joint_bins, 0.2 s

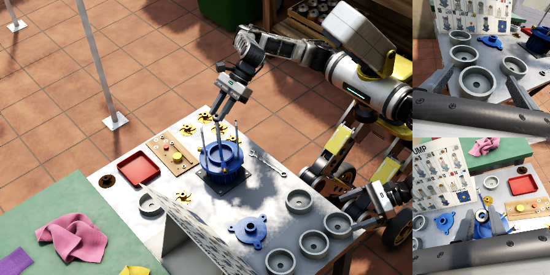R joints 119 32 -83 84 -106 84 51, 587 -153 286, 75 1 -66, 1 -100 0, 27. L joints 104 99 -110 133 -114 17 19, 443 273 74, 82 -47 -33, -50 -87 0, 100. Torso joints 159. Base. Camera 1283 850 1438, -38 -59 -71, -78 62 -10

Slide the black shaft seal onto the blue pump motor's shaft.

125 131 127 134 126 126 131 48 128 128 128 128 128 128 128 232 128 128 128 128
